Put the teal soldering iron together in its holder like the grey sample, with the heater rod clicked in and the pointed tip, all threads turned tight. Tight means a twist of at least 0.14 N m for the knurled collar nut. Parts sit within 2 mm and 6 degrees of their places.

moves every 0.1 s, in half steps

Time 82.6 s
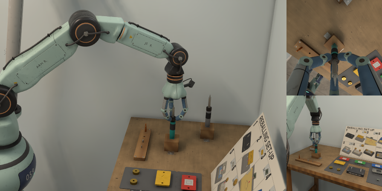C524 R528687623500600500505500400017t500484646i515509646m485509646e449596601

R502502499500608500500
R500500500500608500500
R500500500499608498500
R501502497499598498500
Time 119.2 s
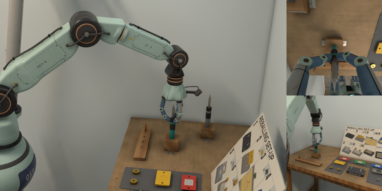C524 R528689622500600500442500419015t500485645i514506646m487509646e449597601

Rt501515492i473499486m515478486
hold
hold
R498498501500510500500
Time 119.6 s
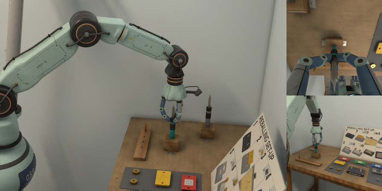C524 R528689622500600500441500419015t500485645i513507646m486508646e449597601

R498498501500518500500
R498498501500516500500
hold
hold
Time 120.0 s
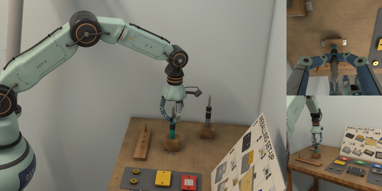C524 R528689622500600500435500424015t500484645i514507646m486508646e449597601

Rt501512494i481494489m514487490
Rt500504498i493499497m504494497
Rt500499500i501501500m499500500
Rt500497500i502502500m497501500
Rt500495500i503503500m495502500
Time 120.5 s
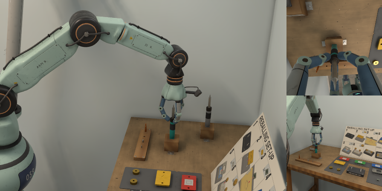C524 R528689623500600500435500424020t500482646i517508647m485510646e449596601

Rt500489500i508507499m490505500
Rt500491501i508506500
Rm494503501
Ri502502501
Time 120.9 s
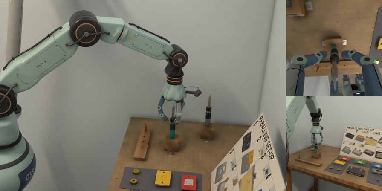C524 R528689623500600500434500425039t500472647i524514646m476514646e449596601

hold
R500498500500496500500
R500484500500476500500
R500468500500454500500
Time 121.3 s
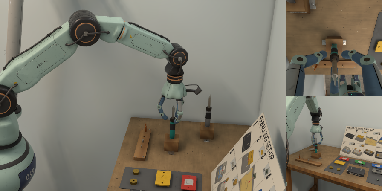C524 R528687623500600500444500417040t500472647i524514647m476514647e449596601

R500452500500436500500
R500440500500420500500
R500424500499406498500
R496412500497398495500
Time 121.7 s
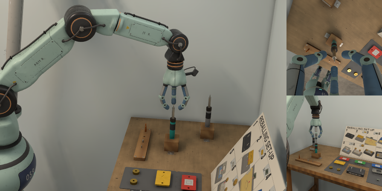C524 R528672623502600500505500400040t500472647i524514647m476514647e446592600

R477416503497396490500
R458428506496394484500
R437446508495392478500
R425466507492394475500
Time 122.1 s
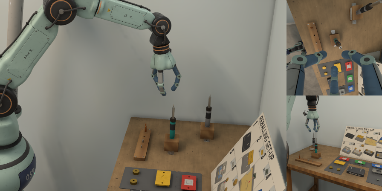C524 R518658624516599503575490434040t500472647i524514647m476514647e430577597

R431484506489406474500
R443494507486416473500
R458498506486430478500
R471498504489446483500
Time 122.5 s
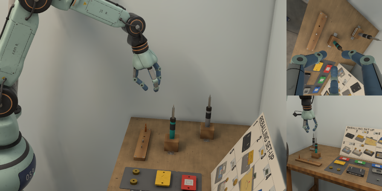C524 R507657625530595507594472483040t500472647i524514647m476514647e412567593

R485500501493470490500
hold
R501502502500498500500
hold
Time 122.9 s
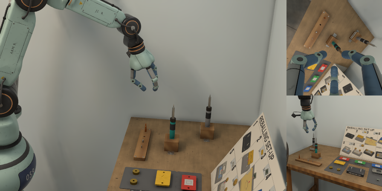C524 R506657625533594509594467498040t500472647i524514647m476514647e409566592

hold
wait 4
R502502499
hold
R500500500
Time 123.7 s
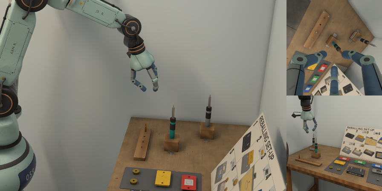C524 R506657625533594509594467497040t500472647i524514647m476514647e409566592

hold
hold
hold
hold
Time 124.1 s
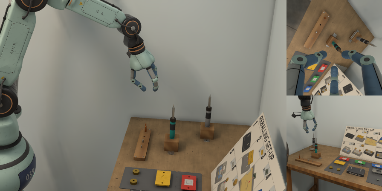C524 R506657625533594509594467497040t500472647i524514647m476514647e409566592

hold
hold
hold
hold
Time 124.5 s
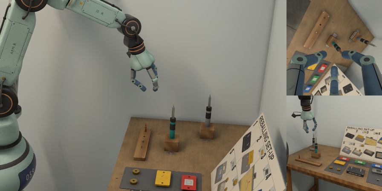C524 R506657625533594509594467497040t500472647i524514647m476514647e409566592

done
